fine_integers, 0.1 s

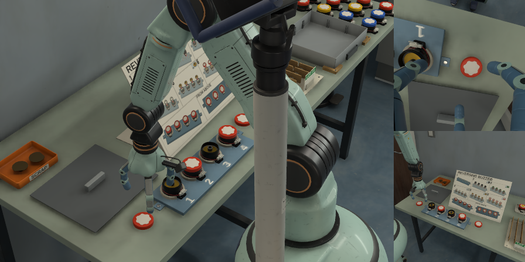R 368 44 885, 1 -1 -100, 29 96 -1, 103, tips 0 -63 147, 49 28 147, -51 30 147. Base. Camera -401 899 1996, 46 -63 -62, -81 -59 1
36764,4390,88460,4548,30998,-172,10329,0,-6324,14674,4921,2837,14673,-5089,2962,14697,0,0,0

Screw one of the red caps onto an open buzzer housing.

36670,6903,87118,3308,31219,-67,8510,0,-5558,14674,3912,2233,14674,-4180,2358,14698,-4,-3,-1
